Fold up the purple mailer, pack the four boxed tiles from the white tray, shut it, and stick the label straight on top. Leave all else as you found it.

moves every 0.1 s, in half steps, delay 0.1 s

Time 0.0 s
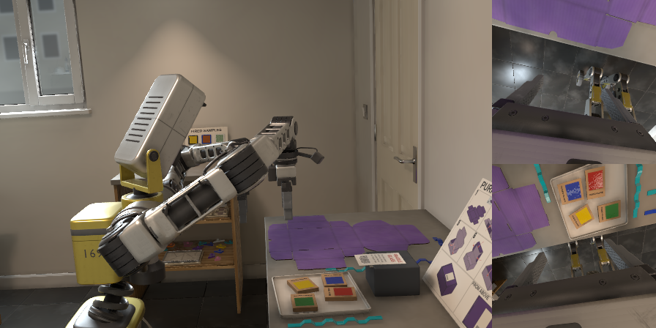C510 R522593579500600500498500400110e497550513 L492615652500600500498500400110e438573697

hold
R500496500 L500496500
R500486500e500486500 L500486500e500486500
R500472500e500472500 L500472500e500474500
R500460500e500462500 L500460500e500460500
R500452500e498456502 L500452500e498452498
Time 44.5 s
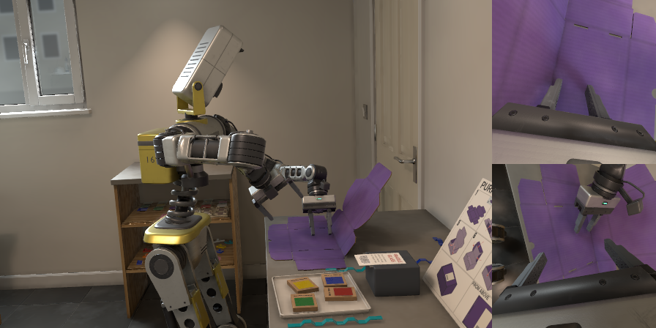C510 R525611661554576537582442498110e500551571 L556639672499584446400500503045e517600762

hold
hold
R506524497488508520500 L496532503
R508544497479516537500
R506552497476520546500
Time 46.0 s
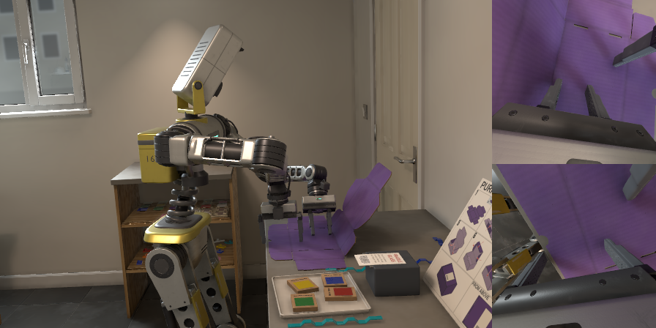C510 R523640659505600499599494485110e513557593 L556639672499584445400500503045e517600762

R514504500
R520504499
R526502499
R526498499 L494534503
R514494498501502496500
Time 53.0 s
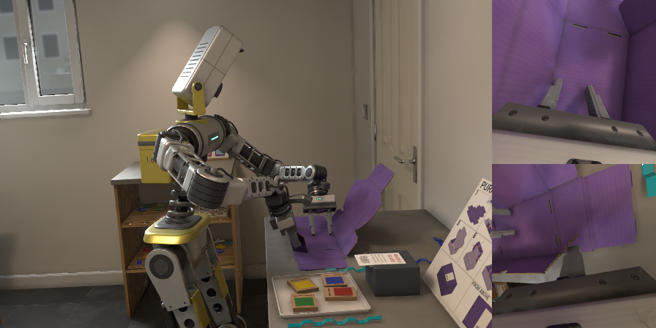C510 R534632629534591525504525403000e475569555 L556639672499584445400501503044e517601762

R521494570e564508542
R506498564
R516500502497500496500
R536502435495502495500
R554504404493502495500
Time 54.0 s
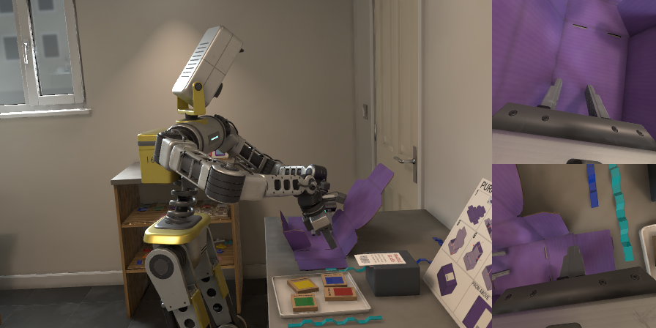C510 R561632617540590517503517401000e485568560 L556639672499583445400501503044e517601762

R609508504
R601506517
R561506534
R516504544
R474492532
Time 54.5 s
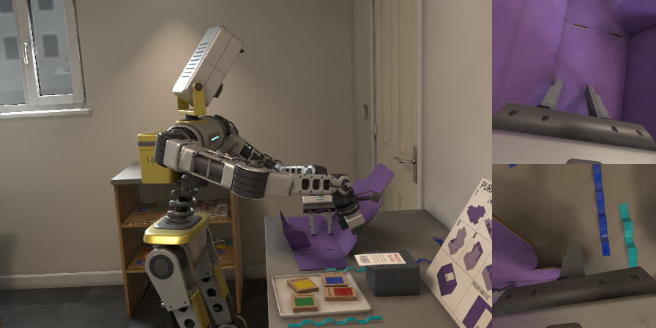C510 R583633621541590516503517401000e500569574 L556639672499583445400501503044e517601762

R450480515e478484471
R439478508e471482464
R434490517e474488469
R435502529
R439510540
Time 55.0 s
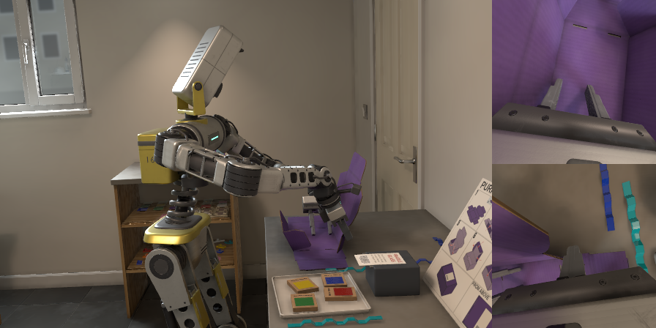C510 R569628626542589516503516401000e496566569 L556639672499584445400501503044e517601762

R456512550
R473512558
R493510566
R507512566
R510508543
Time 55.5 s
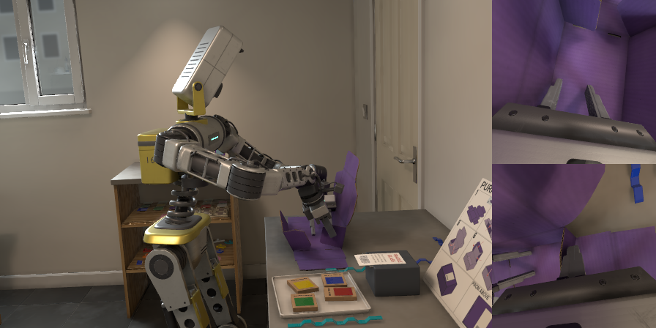C510 R561630642541590516503516401000e500570574 L556639672499583445400501503044e517601762

hold
hold
hold
hold
R470496460e469488462
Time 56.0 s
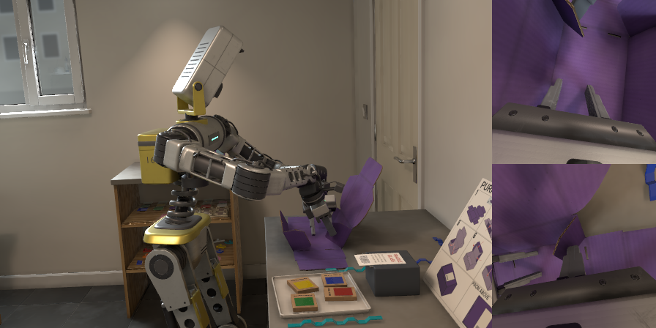C510 R562630644541590516503516401000e501570575 L556639672499583445400501503044e517601762

R441490423500496500500e436476428
R443474433496480501500e439470435
R462460469492460503500 L493528507506496503460
R481456496490446503500 L488502514514478514460
R493458509488440502500 L487472524522458525472
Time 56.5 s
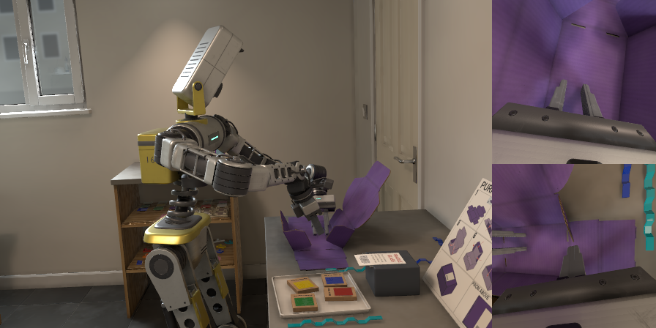C510 R550624632537591520522513403000e490564563 L555639673499584446400499500012e517601762

R496460519488438502500 L471448528522450531500
R494462527488438502540 L459444540522448531500
R493474535488438502540 L451452545520448532500
R493486541488438502540 L451454545520448532500
R496496545488438500540e541488539 L449456545520448532500
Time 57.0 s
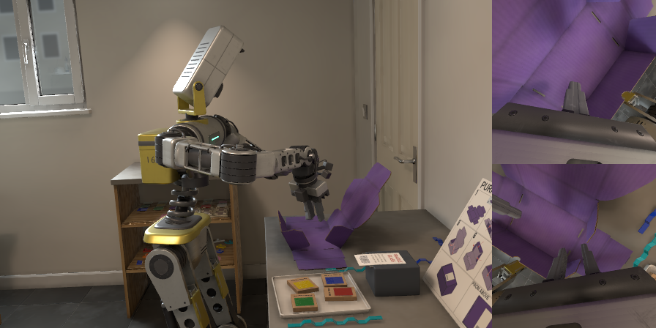C510 R548614640519594527575504434040e495557567 L544626683494593464418475449000e519596765

R496504545488438500530e539490539 L448460547520448532500
R494510545488438502500 L444470550521448534500
R494512545488438502500 L442480552521450534500e491470540
R496522545488440502500 L441492554520450532500e484466548
R497538541490448501500 L441502556520448532500
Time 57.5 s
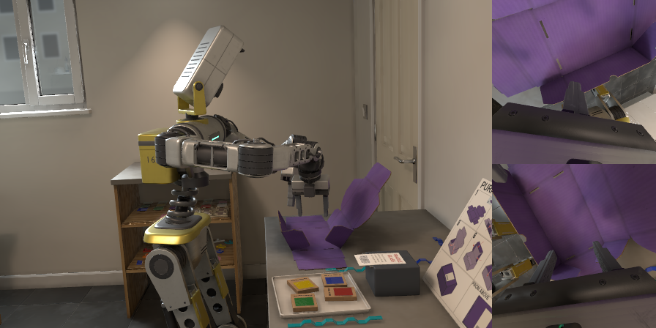C510 R547617653503597523599500486070e506557579 L529619697480595476460470413000e517590774

R502574530494470501500 L439510555521448534500
R505602520498490498500 L442516552518450530500
R505596509 L455544544510460511500
R504570503 L468574534503474490500
R504550501e501520510 L481574521498486482500
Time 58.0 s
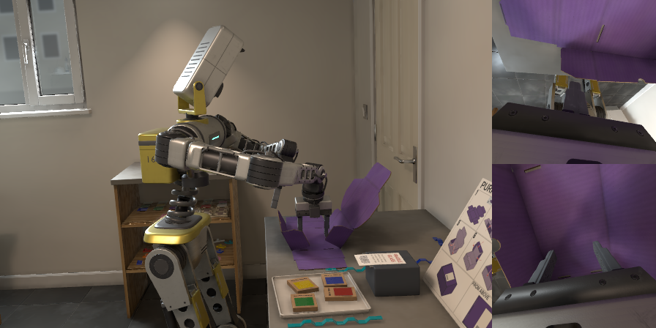C510 R548637657500598521600500500070e509566587 L517626708473594478500477403000e506586785

R502540502500500500500 L493556507496494482500
R502528502 L500530502496498488500
hold
hold
L504502499
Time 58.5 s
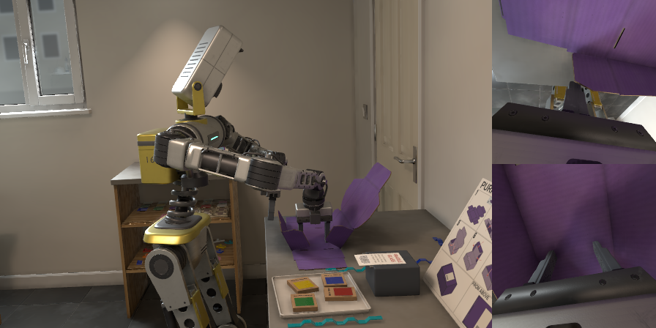C510 R548640658500598520600500500070e510568588 L515636710485595475502475403000e498583792

L508502499
R500528500 L533496502
R498528498 L557492503
L568488499
L570488493
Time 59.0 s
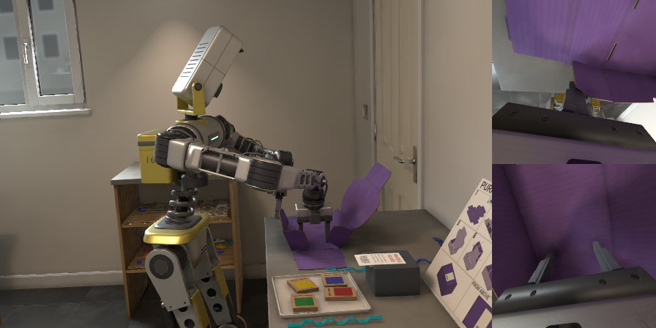C510 R548640658500598521600500500070e510568588 L522635711484595475502475403000e500584790

L566486481
L558486468
L542490454
L527494442
L509500434
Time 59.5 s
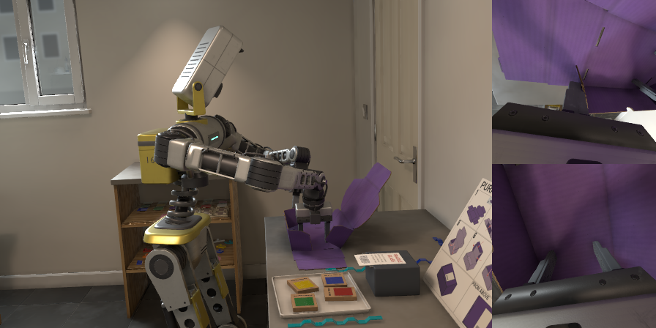C510 R548640658500598521600500500070e510568588 L536631703484595475502475403000e509591780

L503502445499500496500
L515502504503498477500
L535502568505494459500
L557504595507492449500
L575504591507492447500
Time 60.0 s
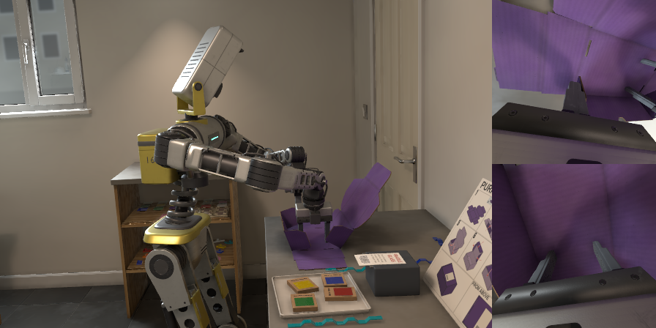C510 R548640658500598521600500500070e510568588 L541631704505597477500477403000e511592778

L589504575507494449500
L597504560506496457500
L603506535505496473500
L608506512
L606508492
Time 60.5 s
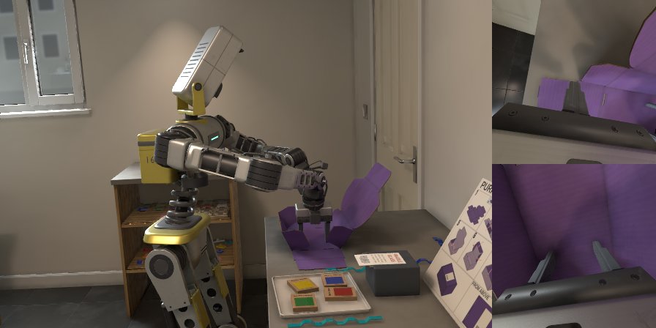C510 R548640658500598521600500500070e510568588 L566632720541590483497483401000e502584789

L594508479
L556506466
L515502458e526512468
L476490469
L450480485
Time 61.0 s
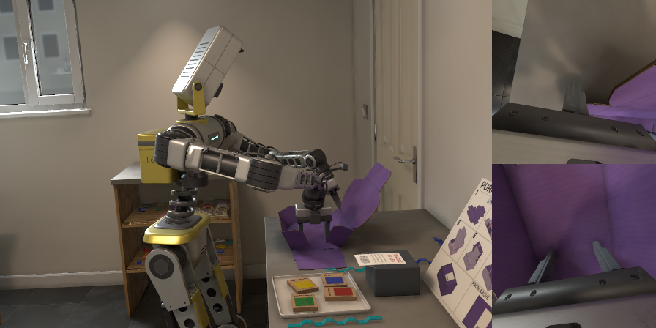C510 R548640658500598521600500500070e509568588 L579632712541590484497483401000e513590778

L440480490
L435490482
L436502472
L440512460
L457512449
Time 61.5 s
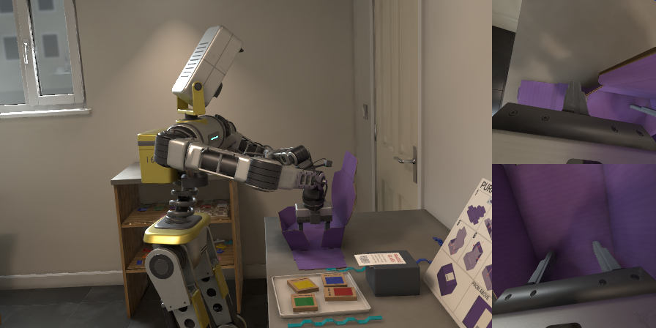C510 R548640658500598521600500500070e510568588 L564629708541590484497483401000e510590781

L474510441
L495510434
L510510436
L511508460
hold
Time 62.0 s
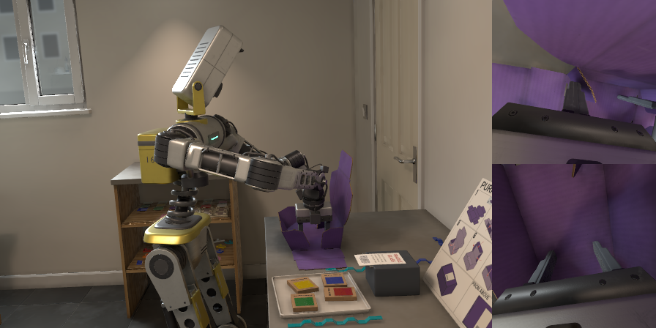C510 R548640658500598521600500500070e510568588 L561631692541590484497483401000e515599767

L502502500
L502502500
hold
L497502510501500504500
L477498554503496520500
